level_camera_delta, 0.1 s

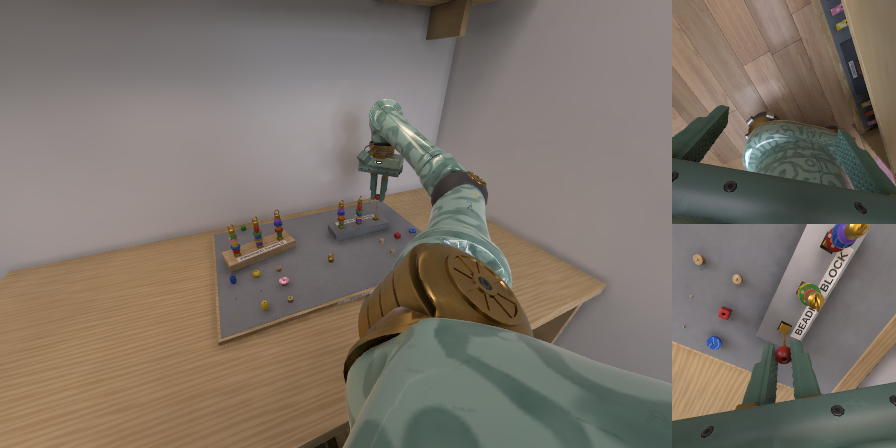R 121 322 677, 0 100 1, -89 0 45, 15. L -301 703 -154, 0 100 0, 28 0 96, 110. Base. Head -74 32. Camera 1285, 0 53 85, 100 0 0

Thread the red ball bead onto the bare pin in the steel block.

R500516500500500500485 L500500500 B500500500 E501500
